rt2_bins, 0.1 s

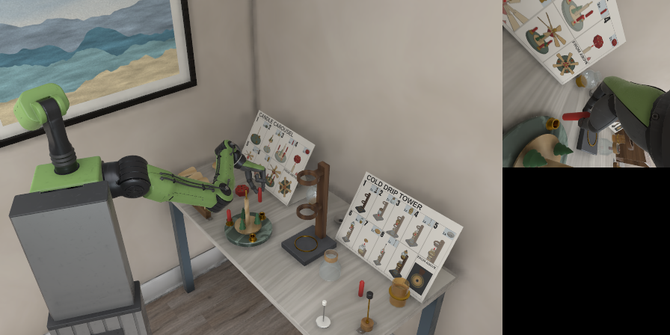R 384 -630 894, -47 -10 -88, 20 -98 1, 5, tips 15 32 125, 16 59 126, 7 45 62, -10 43 56. Base. Camera -1152 -277 2052, 81 -17 -55, -23 -97 -4

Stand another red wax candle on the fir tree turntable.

0 122 127 121 127 129 125 255 128 128 128 128 128 128 128 128 128 128 128 128 128 128 128
